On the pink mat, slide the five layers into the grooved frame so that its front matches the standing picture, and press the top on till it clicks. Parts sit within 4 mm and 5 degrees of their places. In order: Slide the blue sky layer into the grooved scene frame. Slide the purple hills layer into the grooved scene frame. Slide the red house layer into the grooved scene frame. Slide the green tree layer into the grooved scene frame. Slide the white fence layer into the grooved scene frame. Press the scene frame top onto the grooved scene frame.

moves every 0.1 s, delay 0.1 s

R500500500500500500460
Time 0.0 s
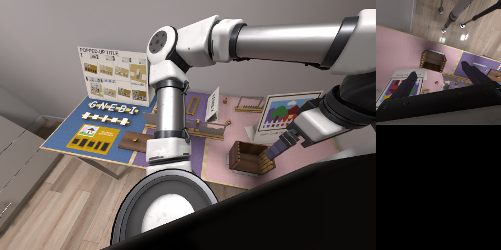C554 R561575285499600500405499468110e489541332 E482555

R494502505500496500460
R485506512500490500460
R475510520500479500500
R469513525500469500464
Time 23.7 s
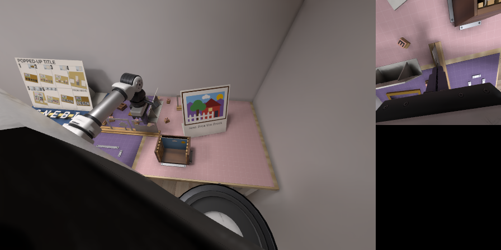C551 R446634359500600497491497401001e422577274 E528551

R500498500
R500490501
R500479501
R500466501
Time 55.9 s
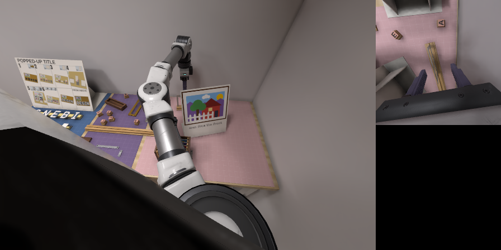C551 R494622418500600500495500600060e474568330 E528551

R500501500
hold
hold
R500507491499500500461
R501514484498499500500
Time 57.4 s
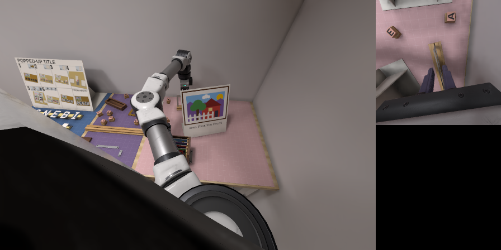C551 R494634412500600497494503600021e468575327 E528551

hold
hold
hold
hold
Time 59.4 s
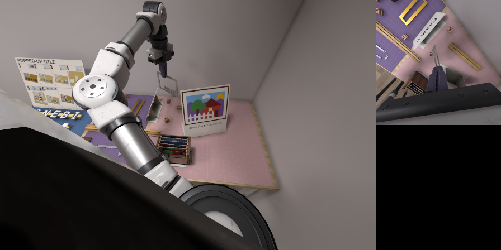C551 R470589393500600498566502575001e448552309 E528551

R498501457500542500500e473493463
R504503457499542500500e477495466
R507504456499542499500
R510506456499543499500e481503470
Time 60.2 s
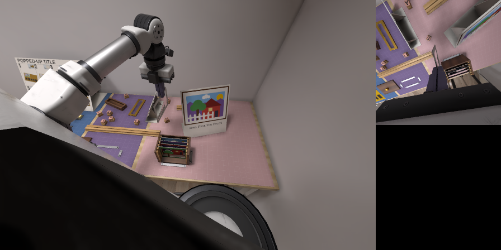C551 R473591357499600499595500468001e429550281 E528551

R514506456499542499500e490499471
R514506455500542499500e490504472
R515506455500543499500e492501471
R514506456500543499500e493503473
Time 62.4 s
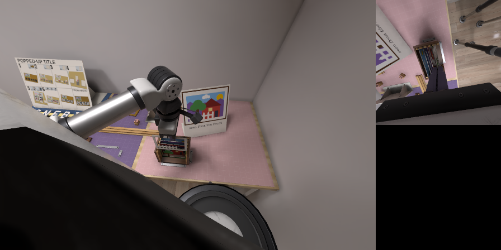C551 R486606316499600499491499400001e421557256 E528551

R500517500
R500523499
R500532500
R499538500
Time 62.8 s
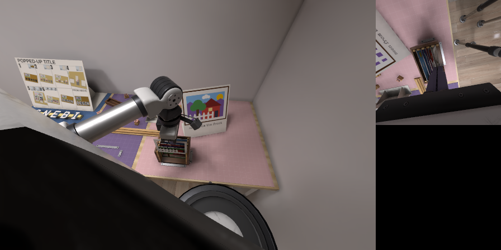C551 R486613316499600498491498400001e420560256 E528551

R500539499
R500534499
R500526500500500500500
R499518500
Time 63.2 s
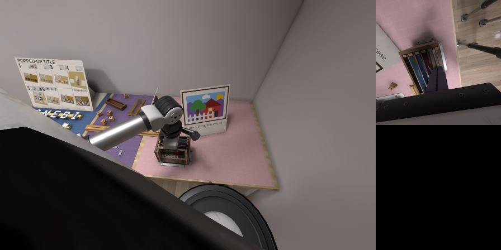C551 R486628316499600498491498400001e419567257 E528551

R500511500
R500508500
hold
hold
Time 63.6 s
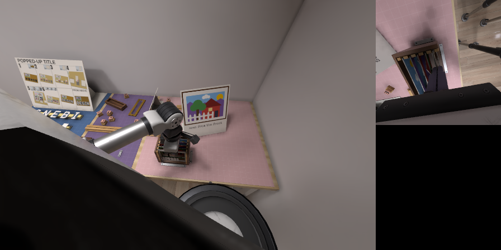C551 R486633316500600498491498400001e419570257 E528551

hold
R499500500500500500510
R499500500500500500507
hold
R500499500
hold
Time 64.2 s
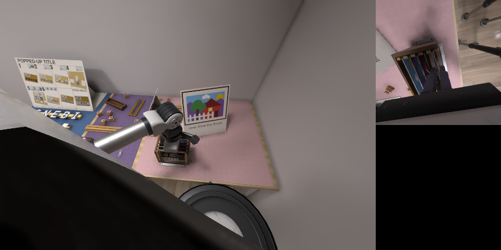C551 R486633316499600498491498400010e419570257 E528551

R500497500
R500489500
R500479500500500500540
R500471500500500500540
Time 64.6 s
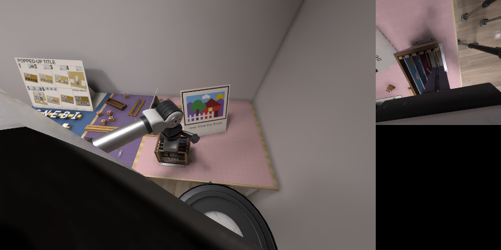C551 R486630316499600498491498400006e419569257 E528551

R501468500500500500540
R500464500500500500540e501489499
R500463500500500500540e501493501
R500468500499500499536e501495502
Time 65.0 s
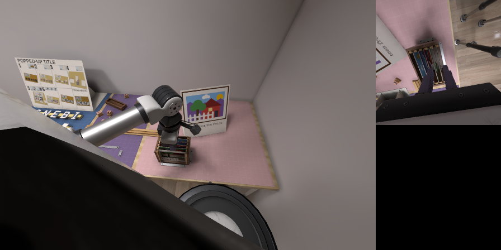C551 R486616316499600499491499400031e420563256 E528551

R501477500
R500488500
hold
hold
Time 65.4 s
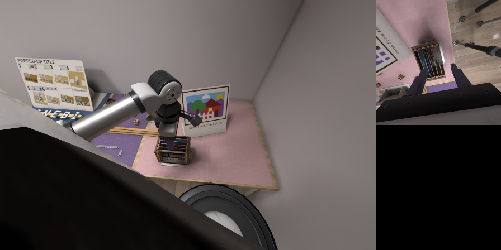C551 R486608316500600498491498400060e420561257 E528551

R500500500
hold
Re499506502
Re498517506
Re498526510
Re499527511
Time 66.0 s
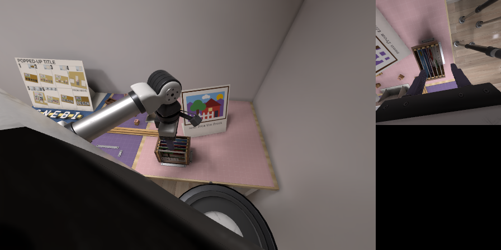C551 R486608316500600498491498400060e420564258 E528551

hold
hold
hold
B500501502
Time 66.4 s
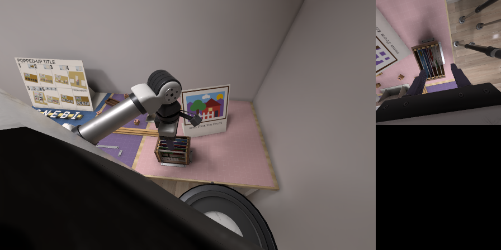C551 R486608316500600498491498400060e419570260 E528551

B498506508
B496513519
B492521531
B489528542
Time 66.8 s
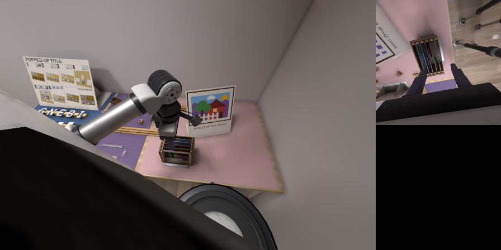C551 R486608316500600498491498400060e421570261 E528551

B487534551
B485538557
B484541561
B484541561
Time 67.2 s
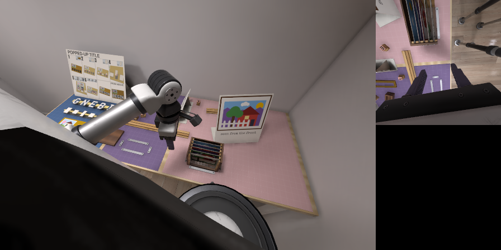C551 R486608316500600498491498400060e423570261 E528551

B485539559
B486535554
B488530546
B491523536
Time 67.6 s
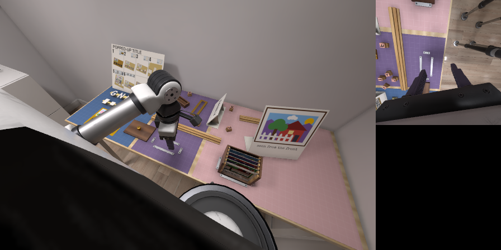C551 R486608316500600498491498400060e422570261 E528551

B495516524
B498508512
hold
hold
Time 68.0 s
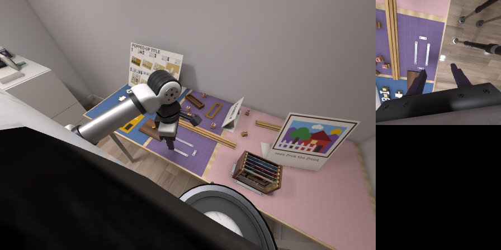C551 R486608316500600498491498400060e420570260 E528551

hold
hold
hold
R493505510500502500500e501489497
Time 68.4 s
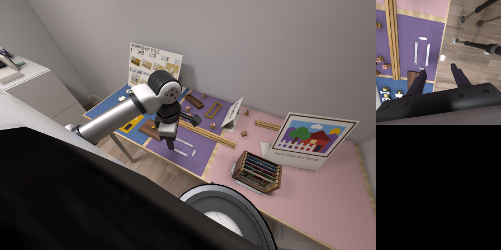C551 R486608316500600498491498400060e419570260 E528551

R486511522500504500500e502477496
R478516534501507500500e502478498
R474518540501509500500
R471521543501511500500
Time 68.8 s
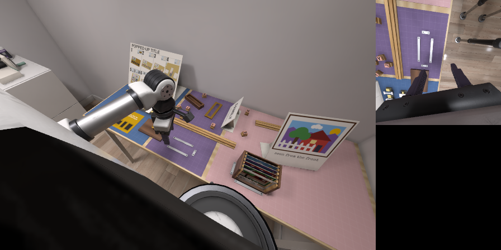C551 R480612325500600498484498401060e420564260 E528551

R471521545501511500500
R470521545501511500500
R471521545501511500500
R470522545502511500500
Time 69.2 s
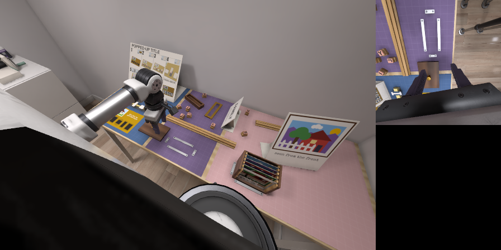C551 R468621343500600498470498405060e421569266 E528551

R471522545502511500500
R474523541501510500500
R479524534501508501500
R486525522501505501500
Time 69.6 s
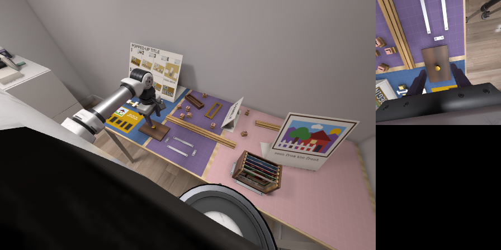C551 R457630360501600499456499410060e423574276 E528551

R493522512
R498514504501501500500
hold
R500501500
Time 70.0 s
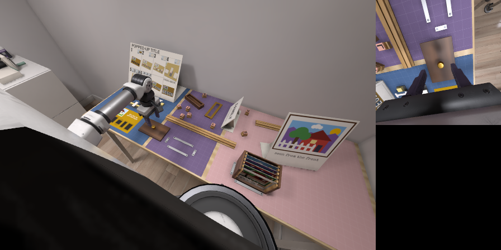C551 R454637364500600500453500412060e424578279 E528551

R500500500
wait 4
R501500500
hold
R501500500
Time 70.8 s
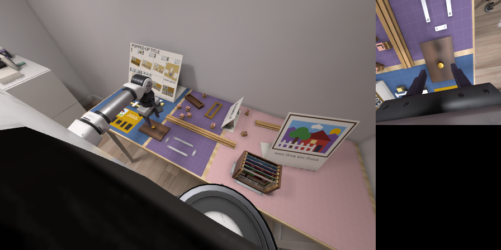C551 R454637364500600500453500412060e424578279 E528551

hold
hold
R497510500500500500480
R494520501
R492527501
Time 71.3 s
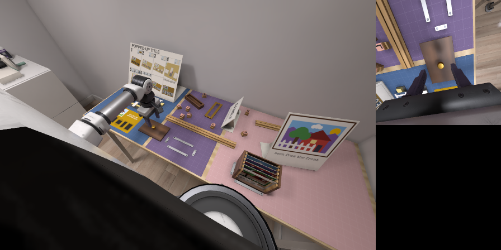C551 R453640364500600500453500412060e424578279 E528551

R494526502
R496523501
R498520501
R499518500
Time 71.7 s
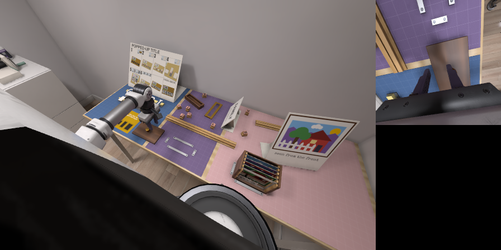C551 R451649365500600500453500412040e424583279 E528551

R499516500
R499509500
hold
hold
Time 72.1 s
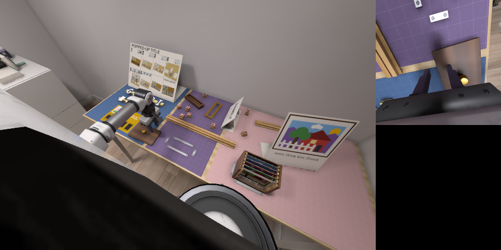C551 R451655365500600500453500412040e425586279 E528551

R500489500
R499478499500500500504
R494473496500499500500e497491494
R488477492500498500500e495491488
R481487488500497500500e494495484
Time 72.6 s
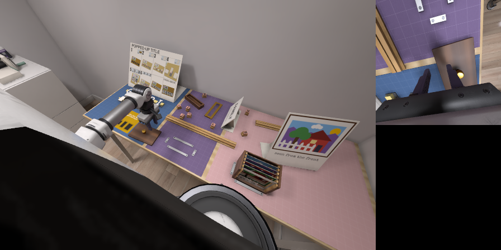C551 R450648364500600500453500412040e424583278 E528551

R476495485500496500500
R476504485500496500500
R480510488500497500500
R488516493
